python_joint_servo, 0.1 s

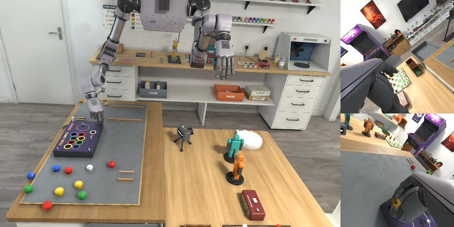R joints -10 21 91 45 -52 -41, 390 -345 951, -1 0 -100, 85 53 -1, 18, tips 15 30 124, 22 64 126, 5 63 124, -12 42 56, -28 39 51. L joints 40 -3 105 -3 -108 -1, 589 255 1362, 0 0 -100, -100 0 0, 96, tips 15 12 123, 26 -105 124, 5 -106 125, -16 -106 122, -40 -102 103. Torso joints 747. Base. Camera 1650 3 1723, -87 5 -48, 1 100 7
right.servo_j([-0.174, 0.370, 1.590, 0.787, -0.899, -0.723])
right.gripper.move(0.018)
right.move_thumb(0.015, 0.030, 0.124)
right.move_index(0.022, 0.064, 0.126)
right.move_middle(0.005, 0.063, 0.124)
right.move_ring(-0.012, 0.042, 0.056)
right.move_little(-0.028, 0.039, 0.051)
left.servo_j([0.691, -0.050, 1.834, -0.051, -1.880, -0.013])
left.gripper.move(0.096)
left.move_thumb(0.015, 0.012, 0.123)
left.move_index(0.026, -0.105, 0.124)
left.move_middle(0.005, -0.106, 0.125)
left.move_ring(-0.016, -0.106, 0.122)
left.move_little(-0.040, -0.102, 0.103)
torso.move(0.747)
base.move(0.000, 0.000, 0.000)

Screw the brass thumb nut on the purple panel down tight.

right.servo_j([-0.239, 0.235, 1.625, 0.307, -0.745, -0.120])
right.gripper.move(0.003)
right.move_thumb(0.018, 0.046, 0.119)
right.move_index(0.021, 0.052, 0.123)
right.move_middle(0.005, 0.058, 0.122)
right.move_ring(-0.012, 0.043, 0.056)
right.move_little(-0.027, 0.040, 0.051)
left.servo_j([0.691, -0.051, 1.834, -0.053, -1.879, -0.014])
